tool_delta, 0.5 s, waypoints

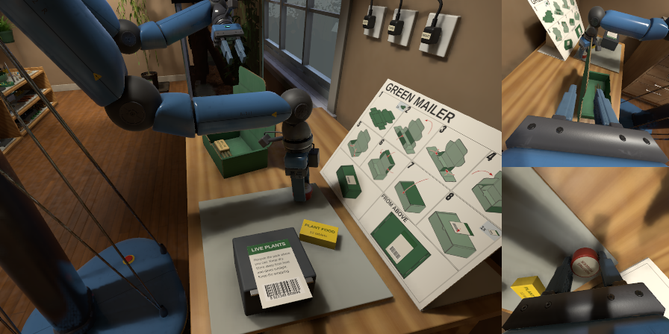R 118 449 554, 14 99 -5, 33 0 94, 48. L -52 206 923, 31 57 -76, -92 -2 -39, 34. Base. Camera 1239, -2 56 83, 100 3 0

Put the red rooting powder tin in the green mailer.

R496500418499500497490 L500500500 B500500500
